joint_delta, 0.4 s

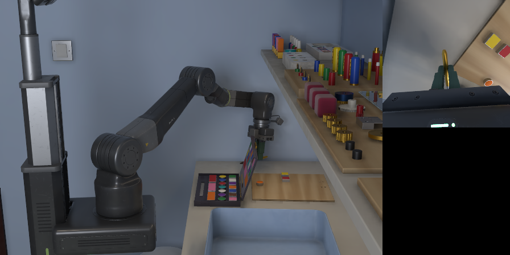R joints -47 74 28 -1 86 20, 593 477 66, -9 -11 -99, 46 -89 6, 9. Torso joints 425. Base. Camera 182 -1568 731, 7 97 -25, 100 -7 -2

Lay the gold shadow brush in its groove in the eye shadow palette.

R444402707476407394491 B500500500
